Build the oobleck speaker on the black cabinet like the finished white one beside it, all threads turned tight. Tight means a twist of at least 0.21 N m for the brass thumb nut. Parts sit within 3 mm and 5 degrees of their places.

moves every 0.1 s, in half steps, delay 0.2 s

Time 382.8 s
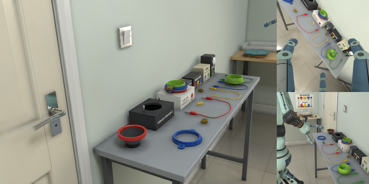C520 R674562614426566511509494599142t500418647i571541647m429541647e697475537

hold
B501502500
B502506500
B504512500
B506518500
B508523500
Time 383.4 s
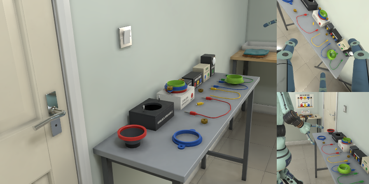C520 R672562613426566511509494599142t500418647i571541647m429541647e694475536

B509527500
B511531500
B511533500
B512535500
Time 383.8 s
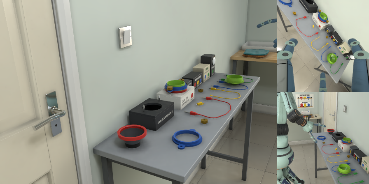C520 R661562609426566511509494599142t500418647i571541647m429541647e682475532

B512535500
B512534500
B511533500
B510530500
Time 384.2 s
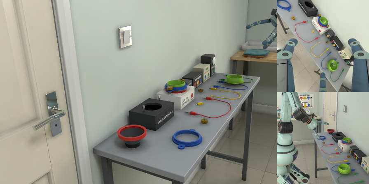C520 R645562604426566511509494599142t500418647i571541647m429541647e667475528

B509526500
B508522500
B506517500
B504512500
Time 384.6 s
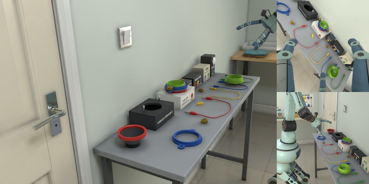C520 R633562600426566511509494599142t500418647i571541647m429541647e655475524

B502506500
hold
hold
R484506487501496502500
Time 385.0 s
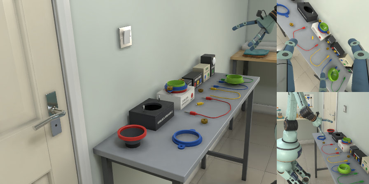C520 R629562599426566511509494599142t500418647i571541647m429541647e652475523

R460512471503492500500
R437518457503488500500
R423522447504484502500
R418524444505482503500
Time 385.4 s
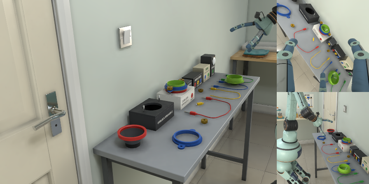C520 R622565594425566508504492600142t500418647i571541647m429541647e651475519

R417526442505480503500
R415526441507480502500
R414526439506482500500
R417526439504482502500
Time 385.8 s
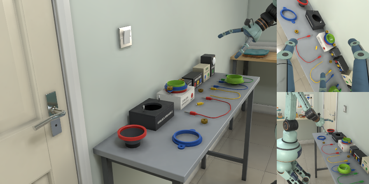C520 R603570581423564500490488599142t500418647i571541647m429541647e652474514

R414526439505480503500
R415526441505482503500
R415526441505482503500
R414526439505480503500
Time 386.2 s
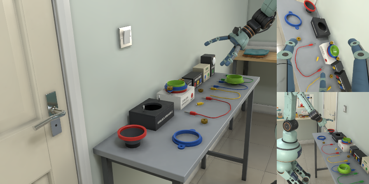C520 R585576568423564492477483596142t500418647i571541647m429541647e654474515

R414524442505480503500
R415524443505482503500
R415526441504482502500
R415526441504482502500
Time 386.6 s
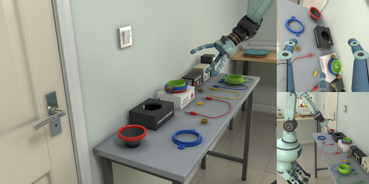C520 R566582555424563484463479591142t500418647i571541647m429541647e651475523

R414526442505482503500
R413526440505480503500
R413526440505480503500
R413526440505482503500
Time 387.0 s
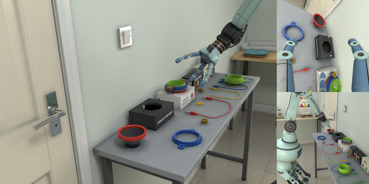C520 R547587542426563476451475584142t500418647i571541647m429541647e639479530

R414524442505482503500
R414524442505482503500
R414526442505482503500
R413526440505480503500
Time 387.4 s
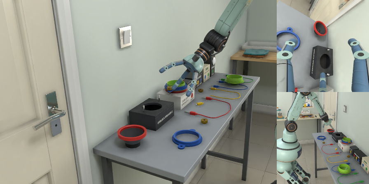C520 R529593528429563469441471575142t500418647i571541647m429541647e624484533

R410526440504480505500
R411526442504482505500
R413526440505482503500
R413526440505482503500
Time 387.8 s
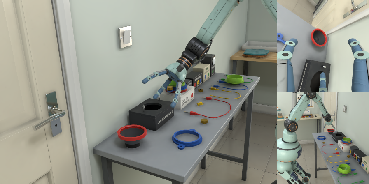C520 R510599515433563461431467565142t500418647i571541647m429541647e608493532

R414524442504482502500
R414524442504482502500
R422524448505484503500
R441528461505488503500
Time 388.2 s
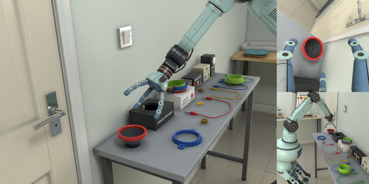C520 R492604502438564454423464553142t500418647i571541647m429541647e594504528

R463528479501494502500
R484518490
hold
R498498501501500502500
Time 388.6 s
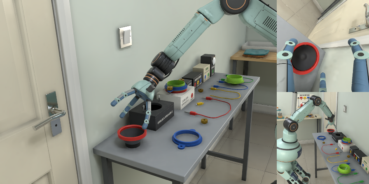C520 R483610496441565452421462548142t500418647i571541647m429541647e586512525

hold
hold
hold
hold
R503516497
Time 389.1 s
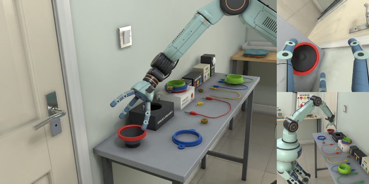C520 R483609496440564452421462547142t500418647i571541647m429541647e586512525

R505532496
R503536495
R503536497
R502532499
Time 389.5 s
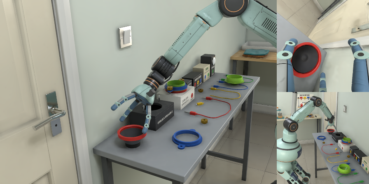C520 R483614496440564452421462547142t500418647i571541647m429541647e584515525

R502528499
R500516500
hold
hold
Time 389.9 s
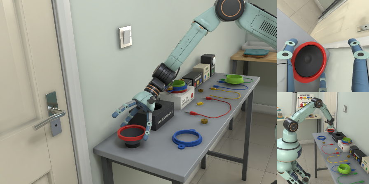C520 R484620495440564452421462547142t500418647i571541647m429541647e582518525

hold
Rt500501499m504498500
hold
Rt500502500m504498501
Rt500505501m506497501
Rt500506501m506496501
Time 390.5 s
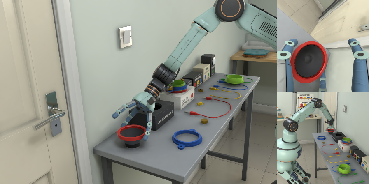C520 R484620495440564452421462547142t500419646i571541647m433539647e582518525

Rm505497500
Rt500505501m505497500
Rt500505501
Rt500505500m505497500
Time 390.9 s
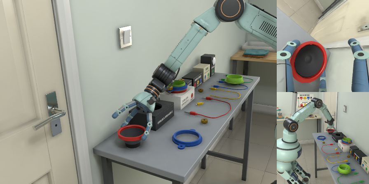C520 R483620496440564452421462547135t500426647i571541647m439536647e582518525

Rt500503499m506496500
hold
Rt500503499
Rt500506500
hold
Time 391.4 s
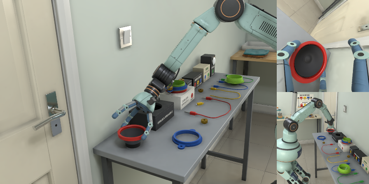C520 R483620495440564452421462547134t500426646i571541647m440535647e582518525

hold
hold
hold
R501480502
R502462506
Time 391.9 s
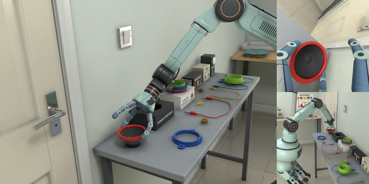C520 R483620495440564452421462547134t500427645i571541647m440536646e582518525

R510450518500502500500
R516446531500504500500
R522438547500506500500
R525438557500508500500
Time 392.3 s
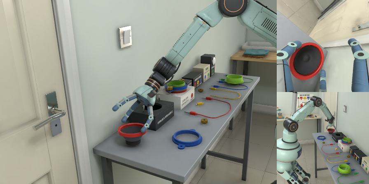C520 R485610499439564453422461549128t500431646i571541647m444533647e587511527

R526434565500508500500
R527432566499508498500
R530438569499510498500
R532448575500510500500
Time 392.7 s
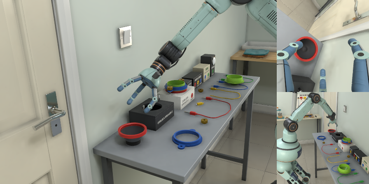C520 R491596513436564457425462554126t500432646i571541647m445532647e598501531

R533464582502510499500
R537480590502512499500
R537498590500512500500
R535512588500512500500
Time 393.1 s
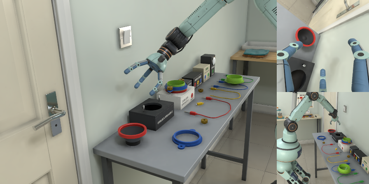C520 R499587531433564463430462560126t500432646i571541647m445532647e607495536

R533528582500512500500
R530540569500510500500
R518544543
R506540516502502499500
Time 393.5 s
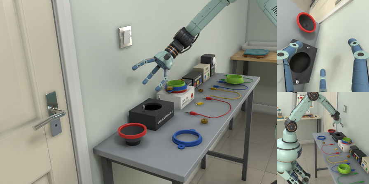C520 R506593549430564468435462566126t500432646i571541647m445532647e610495542

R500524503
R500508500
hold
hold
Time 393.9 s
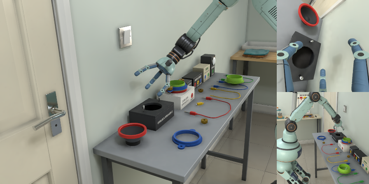C520 R507598551430564469435462566126t500432646i571541647m445532647e608498544

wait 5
R489504478500498500500t500489501m484509499
R478508453500494500500
R469512429500488500500t500491501
R461514415500486500500t500494500
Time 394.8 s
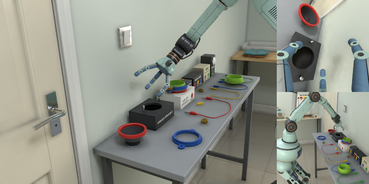C520 R505599548431564468435462565136t500427647i571541647m437536648e606498542

R459514406500486500500
R460516403498486501500
R458514402498484501500
R457514403500484500500
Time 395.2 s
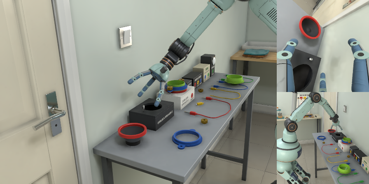C520 R497602528434565461428462558142t500418647i571541647m429541646e598502536

R458514404500484500500
R462516412500486500500
R472520437498490501500
R485522463498494501500
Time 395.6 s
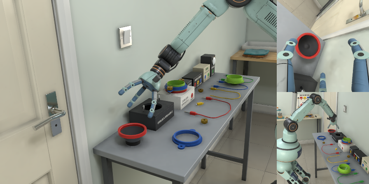C520 R488605507439565454422462549142t500418647i571541647m429541646e590508529

R494514484
R497504497
hold
hold
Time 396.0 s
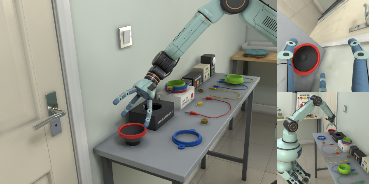C520 R485609500441564451420462546142t500418647i571541647m429541646e587511527

hold
R499516498
R496532498
R494538500
R496538498
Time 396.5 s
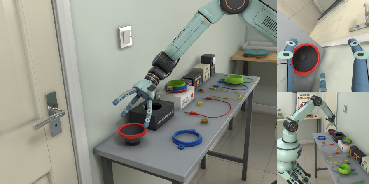C520 R484611500441564451420462546142t500418647i571541647m429541646e586514527

R499534498
R500528500
R498514501
hold
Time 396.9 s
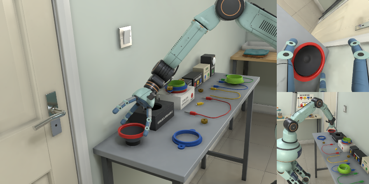C520 R484619499441564451420462546142t500418647i571541647m429541646e583518528

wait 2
Rt500499499m505498501
Rm505497501
Rt500500499m505497501
Rt500502500m505497501
Rt500503500m505497500
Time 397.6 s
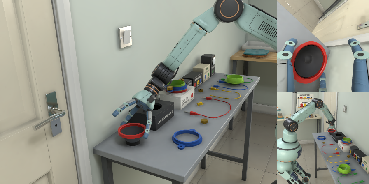C520 R484620500441564451420462546142t500417646i571541647m433538647e582519528

Rt500504500m505497500
Rt500504501m505497500
Rt500505501m506497500
Rt500506501m507496500
Rm508496500
Rt500504500m509495500
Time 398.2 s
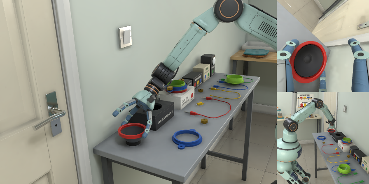C520 R484620500441564451420462546135t500424647i571541647m440535647e582519528

Rm510493501
Rt500505500
R500488500t500507501
R501478502t500510502
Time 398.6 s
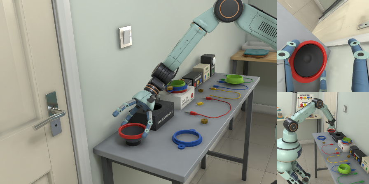C520 R484620500441564451420462546133t500424646i571541647m444534647e582519528

R503474500t500510502
R503476500
R500484500
hold
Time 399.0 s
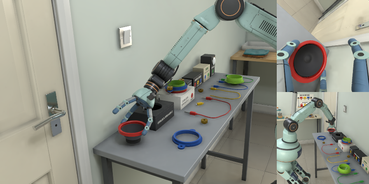C520 R484616500441564451420462546132t500425646i571541647m444535647e584516527

hold
hold
R501478502
R504456505
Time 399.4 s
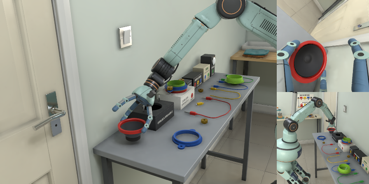C520 R484615500441564451420462546132t500425646i571541647m444535647e584516527

R508446512502502499500
R511444522502504499500
R518444543500506500500
R528446563500508500500
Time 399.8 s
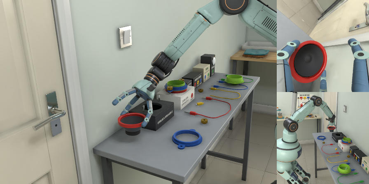C520 R485606501441564452420462547132t500425646i571541647m444535647e589509528

R535450578500510500500
R536456585500512500500
R538464591500514500500
R541474594500514500500
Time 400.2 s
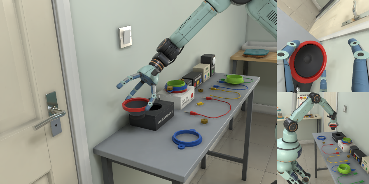C520 R491595516437564456424462553132t500425646i571541647m444535647e599500533

R542486596502514499500
R540496597502514499500
R538510591500514500500
R532524578500512500500
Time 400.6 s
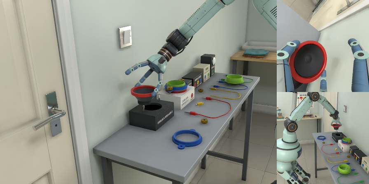C520 R499590537433564463430461560132t500425646i571541647m444535647e607496539

R522538550
R510538521502502499500
R501524504
R502508499
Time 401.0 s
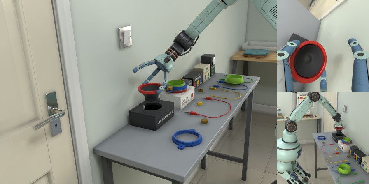C520 R505596551430564467434461565132t500425646i571541647m444535647e607498544

hold
hold
R500516500499502498500
R499534498
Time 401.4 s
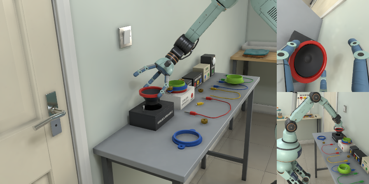C520 R505599551430564468434461565132t500425646i571541647m444535647e607499544

R499546498
R500550500
R501542502
R501532502
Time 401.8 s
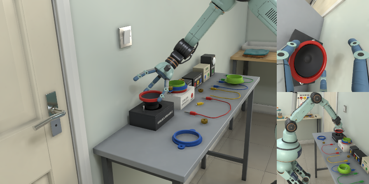C520 R505606551430564468435462566132t500426646i571541647m444535647e602504547

R502524499
R502518499
hold
R501502502
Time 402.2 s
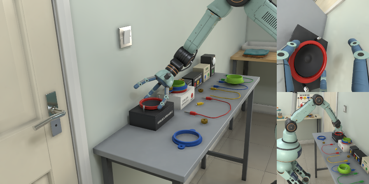C520 R505613551430564468435462566132t500425646i571541647m444535647e600507548

R500502500
hold
R500502500t500505501m506494501
Rt500502500m502498500
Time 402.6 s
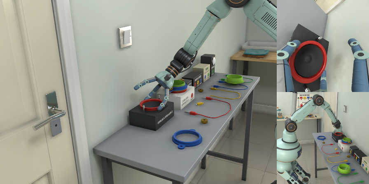C520 R505614551431564468435463566132t500426646i571541647m444536647e600507548

R500500500t500498500m499500500
R500498500t500496500m498501500
R500494500t500494500m497502500
R501474502t500493500m489505500
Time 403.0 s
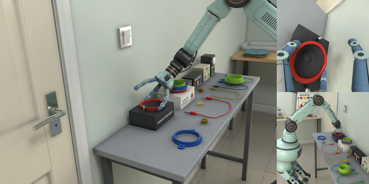C520 R505614551431564468435463566134t500426646i571541647m441537646e600507548

R505452506501500502500t500496500m490504500
R519440516501502502500t500499500i498499500m493502500
R535442528500506500500
R554458548500510500500t500501501
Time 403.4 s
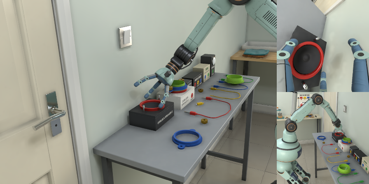C520 R506607552430564468435462566142t500419646i571541647m431541646e605502547

R573478564500512500500
R581490570500512500500m500499500
R581496570500514500500
R581498570500514500500
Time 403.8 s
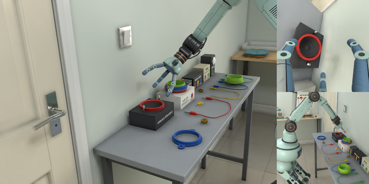C520 R519599564428564474441461571142t500420647i569540647m431541646e616494548

R583498573502514499500
R584498571500514497500
R584498571499514498500
R581500570500514500500
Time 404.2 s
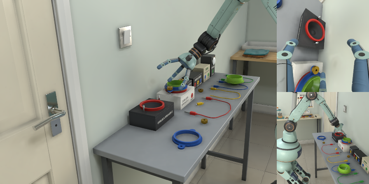C520 R538598579425564482448461576142t500420647i569540647m431540646e625491551

R579500572502514499500
R582500572502514499500
R581502570500514500500
R582506572500514500500
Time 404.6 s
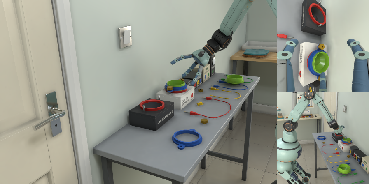C520 R556598595424564490457461582142t500420647i569540647m431540646e633490555

R582508572500514500500
R581506570500514500500
R581508570500514497500
R581510570500514497500
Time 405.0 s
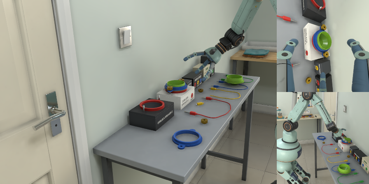C520 R574599611423564498466462586142t500420647i569540647m431540646e639492561

R581512570500514500500
R581514570500516500500
R582514572502516499500
R580514569502514499500
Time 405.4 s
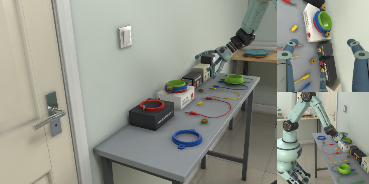C520 R592601627423564506475462589142t500420647i569540647m431540646e646495568

R581516570500514500500
R581516570500514500500
R581516570500514500500
R581516570500516500500
